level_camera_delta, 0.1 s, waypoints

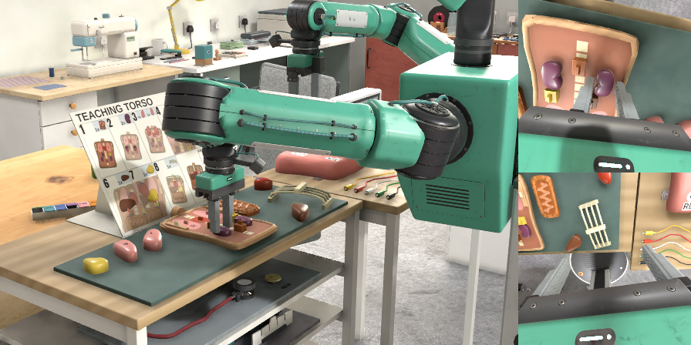R 110 376 1839, 0 100 0, 48 0 88, 110. L -83 585 1561, 0 100 0, -60 0 -80, 32. Camera 1411, 0 29 96, 100 0 0

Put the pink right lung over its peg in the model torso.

R500500500 L490470490500499500511
